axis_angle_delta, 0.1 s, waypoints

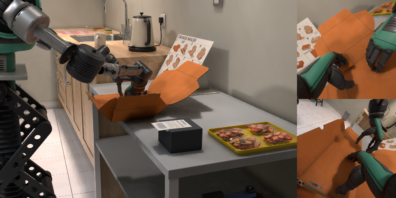R 470 -34 785, 0 3 -100, 1 100 3, 96, tips 15 -11 122, 21 106 124, 4 107 125, -13 107 121, -28 102 103. L 509 111 823, 5 -18 -98, -98 17 -8, 60, tips 15 -9 124, 22 -85 125, 4 -84 125, -12 -85 122, -26 -84 111. Base. Camera 35 -1487 1249, 32 91 -26, 94 -33 0

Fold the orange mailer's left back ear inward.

right position: -0.1 0.0 -1.3; rotation: -0.83 0.29 -0.48 1.9; gripper: 8.8; thumb: 0.1 0.5 0.1; index: 0.0 0.1 0.0; middle: -0.3 0.1 0.1; ring: 0.0 0.0 0.0; little: 0.0 0.1 0.0
left position: -2.1 0.1 1.6; rotation: -0.03 0.99 -0.14 0.2; gripper: 6.1; thumb: 0.0 0.0 0.0; index: 0.0 0.0 0.0; middle: 0.0 0.0 0.0; ring: 0.0 0.0 0.0; little: -0.1 -0.3 -0.2
base: 0.0 0.0 0.0
